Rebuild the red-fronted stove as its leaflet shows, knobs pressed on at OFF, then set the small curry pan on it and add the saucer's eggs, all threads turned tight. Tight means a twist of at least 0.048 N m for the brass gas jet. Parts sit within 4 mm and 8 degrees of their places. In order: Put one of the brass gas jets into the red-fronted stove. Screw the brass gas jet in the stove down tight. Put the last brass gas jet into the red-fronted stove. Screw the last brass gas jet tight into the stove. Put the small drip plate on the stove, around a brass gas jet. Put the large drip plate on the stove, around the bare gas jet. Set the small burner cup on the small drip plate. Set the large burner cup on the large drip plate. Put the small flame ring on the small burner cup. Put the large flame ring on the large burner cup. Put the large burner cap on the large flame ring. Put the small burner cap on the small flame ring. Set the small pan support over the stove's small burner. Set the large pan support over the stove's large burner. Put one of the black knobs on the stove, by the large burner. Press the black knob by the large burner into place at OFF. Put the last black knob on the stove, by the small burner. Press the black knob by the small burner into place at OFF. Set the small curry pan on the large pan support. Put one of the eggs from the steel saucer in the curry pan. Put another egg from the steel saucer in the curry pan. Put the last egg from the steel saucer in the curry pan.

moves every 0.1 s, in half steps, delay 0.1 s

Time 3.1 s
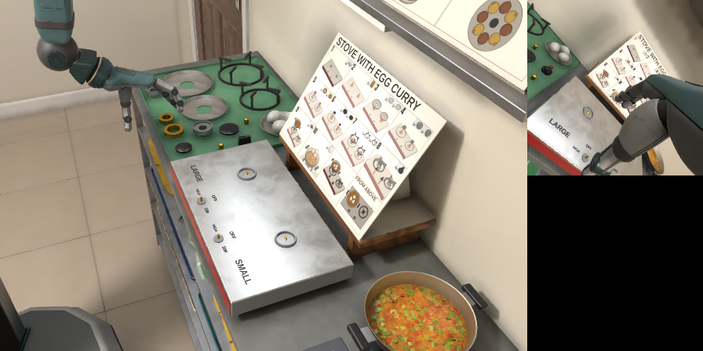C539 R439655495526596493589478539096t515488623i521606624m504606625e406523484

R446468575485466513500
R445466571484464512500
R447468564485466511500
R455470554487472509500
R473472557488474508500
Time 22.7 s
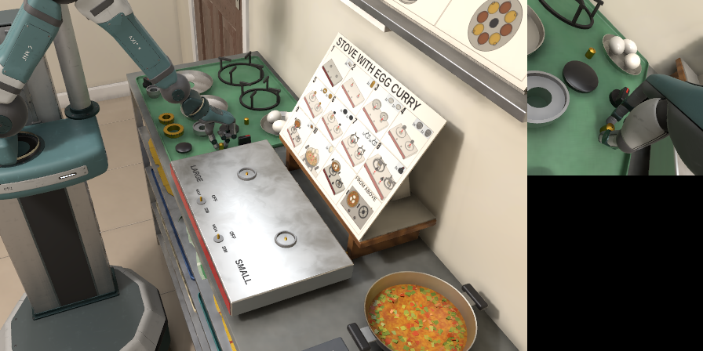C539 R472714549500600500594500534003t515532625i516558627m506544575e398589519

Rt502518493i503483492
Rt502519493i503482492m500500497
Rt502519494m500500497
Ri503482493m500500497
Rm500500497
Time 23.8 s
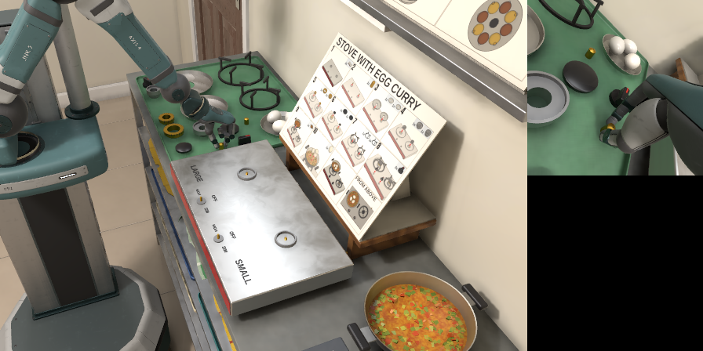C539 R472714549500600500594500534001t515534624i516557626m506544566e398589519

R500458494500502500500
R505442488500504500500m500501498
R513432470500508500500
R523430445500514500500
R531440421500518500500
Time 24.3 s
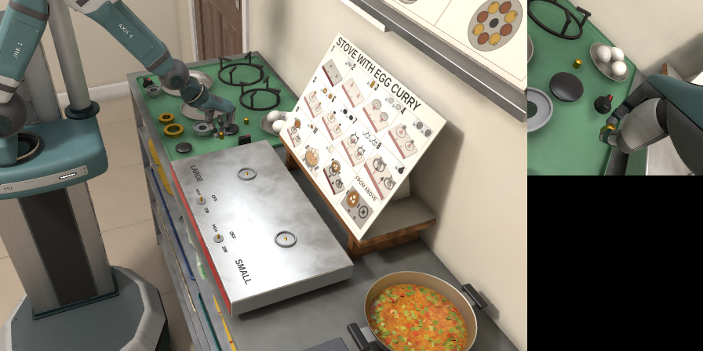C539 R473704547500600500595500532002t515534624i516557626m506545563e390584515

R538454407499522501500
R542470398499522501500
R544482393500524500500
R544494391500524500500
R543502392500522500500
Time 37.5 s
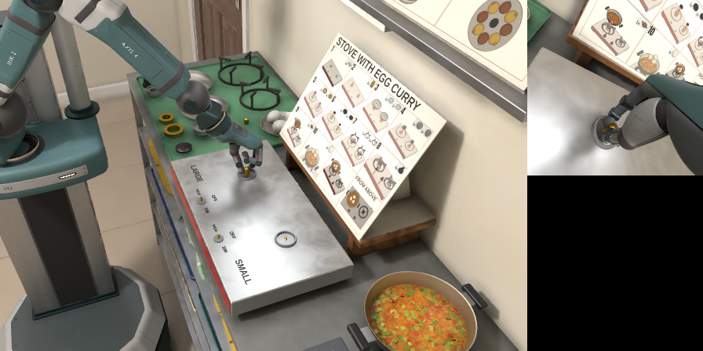C539 R491699502501600500600499497000t513535625i520554626m506545570e397587501

Rt506518493
Rt504518493
hold
Rt496495500i499504500
Rt494487502i499507500
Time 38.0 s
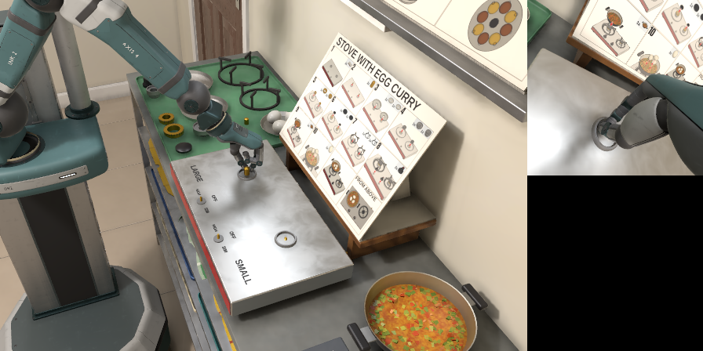C539 R492699503501600500600499497000t523544622i517554625m506545570e397587501

Rt493484503
Rt490490502i504504500
Rt488499500i508499500
Rt488504500i510496500
Rt492506500i506495500
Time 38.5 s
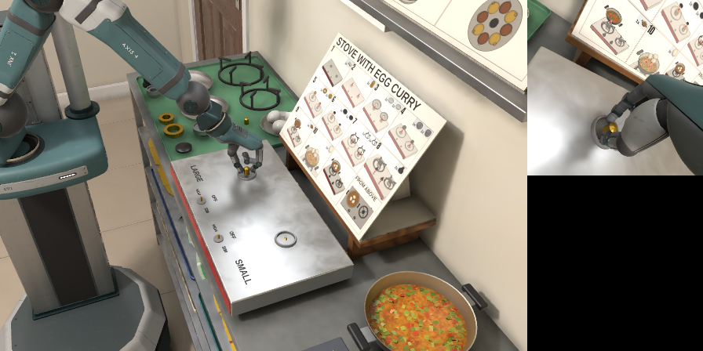C539 R491699502501600500600499497005t512532624i520560625m506545570e397587501

Rt501509499i501493499
Rt509513498i496488497
Rt513516497i494485495
Rt514511498i495491497
hold
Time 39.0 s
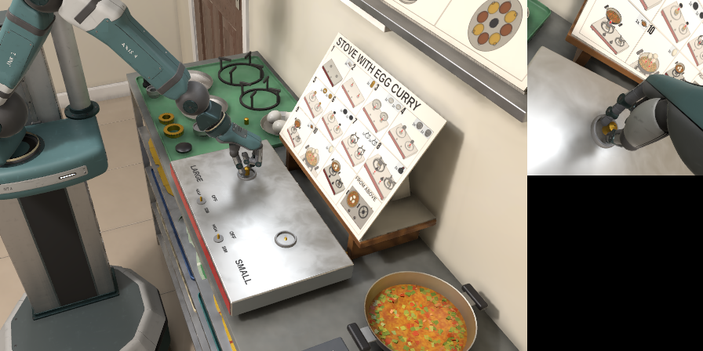C539 R491699502501600500600499497000t506538624i524552625m506545570e397587501

Rt514512496
Rt513515495i498489495
Rt512516494i498487494
Rt509517493
Rt507518493i499484494
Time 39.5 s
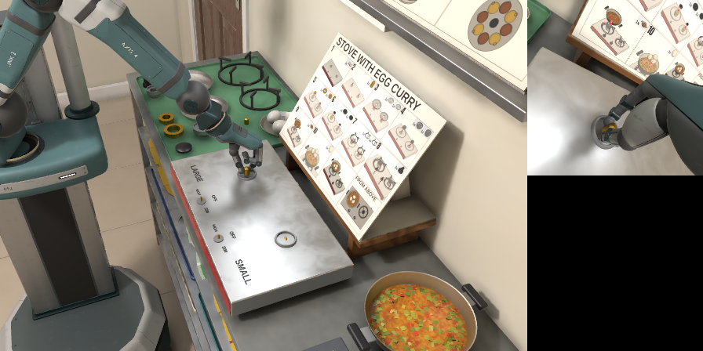C539 R491699502501600500600499497000t514535625i519556626m506545570e397587501

hold
Rt505518493
Rt498499500i500501500
Rt496494500i499504500
Ri500505499
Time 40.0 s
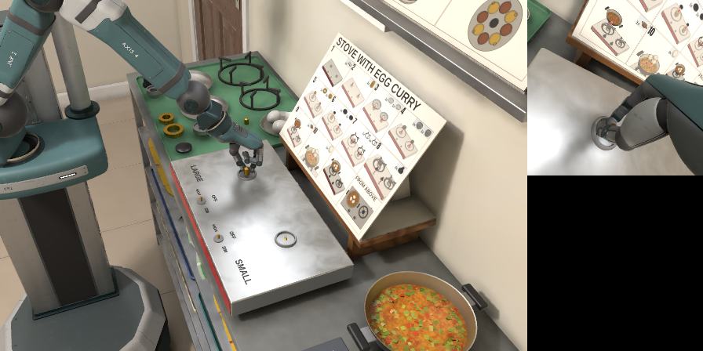C539 R491699502501600500600499497000t520537624i516557626m506545570e397587501

Rt494496500i503503499
Rt491499500i507500500
Rt489503500i510497500
Rt490505500i508495500
Rt497507499i503494499
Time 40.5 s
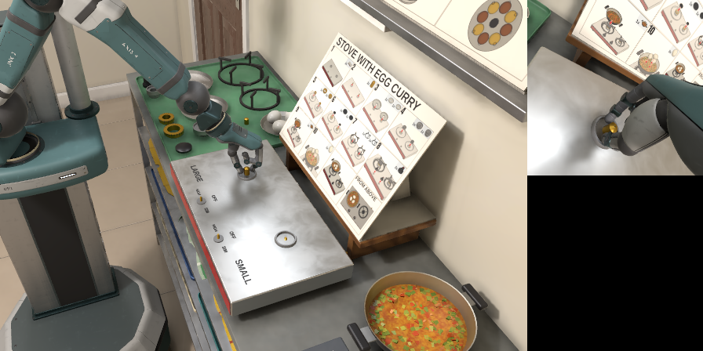C539 R491699502501600500600499497004t509533624i522559626m506545570e397587501

Rt506511499i498491498
Rt511515497i494486496
Rt514512498i495490497
hold
Rt513513496i498491496
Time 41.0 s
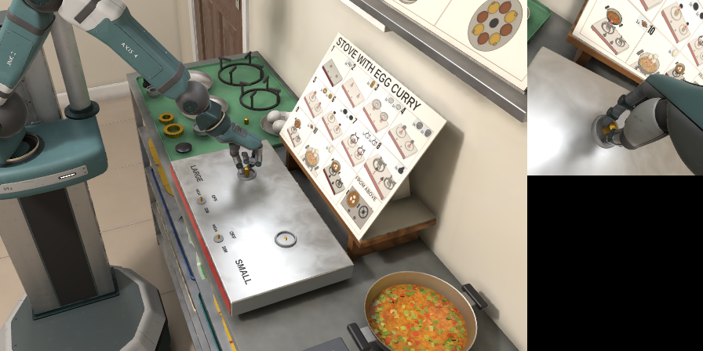C539 R491699502501600500600499497000t507537625i522552625m506545570e397587501

Ri498490495
Rt510516494i497488494
Rt509517493i497487494
Rt508518493
hold
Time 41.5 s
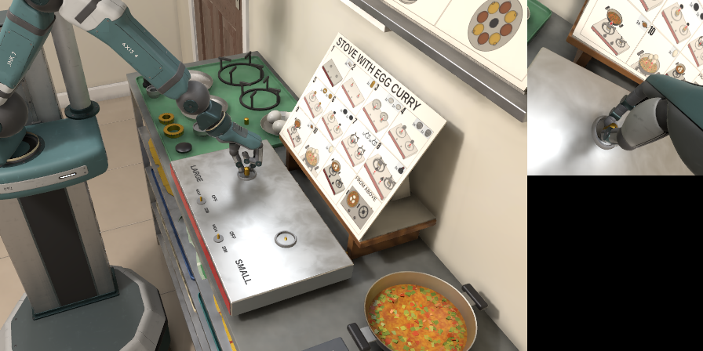C539 R491699502501600500600499497000t516536625i518555626m506545570e397587501

Rt503517493
Rt494496500i499502500
Rt494486503i499506501
Rt494484503i499507500
Rt493488502i501505500
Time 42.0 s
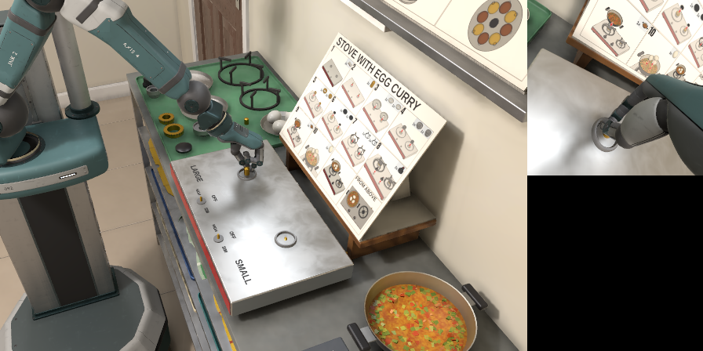C539 R492699503501600500600499497000t522543621i516557625m506545570e397587501

Rt490495501i505502500
Rt489501500i509498500
Rt489505500i509495500
Rt494507500i505495500
Rt502510500i499492499
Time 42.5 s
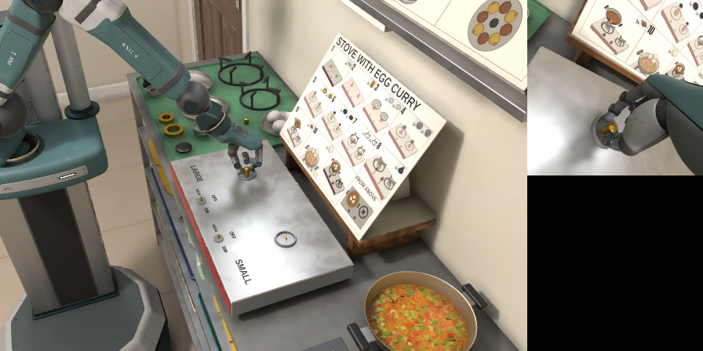C539 R491699502501600500600499497003t507534624i524558625m506545570e397587501

Rt510514498i495488497
Rt513516496i495485495
Rt515511497i497491496
Ri497491496
R501502501t514512496i496490495
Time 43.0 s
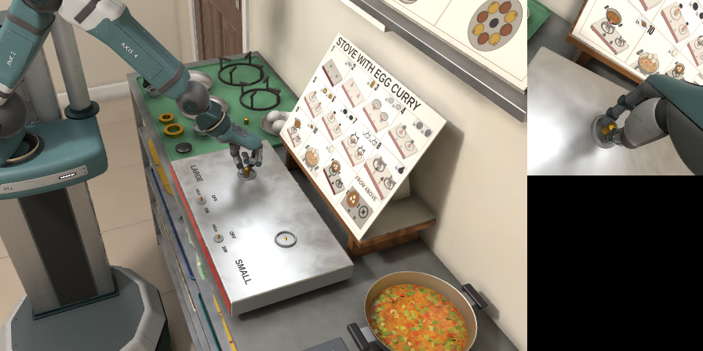C539 R491699502501600500600499497000t507538624i524552626m506545570e397587501

Rt513514495
Rt512516494i497487494
Ri498485494
Rt509518493
Rt507519493
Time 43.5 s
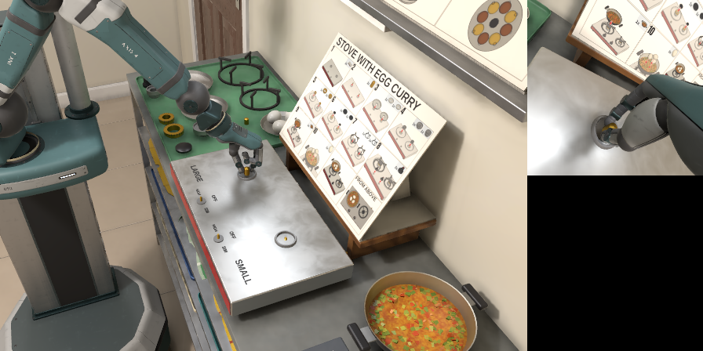C539 R491699502501600500600499497001t514535625i518556626m506545570e397587501

hold
Rt497497500i499502500
Rt494489501i499506500
Rt493486502i499507500
Rt490492501i503504500
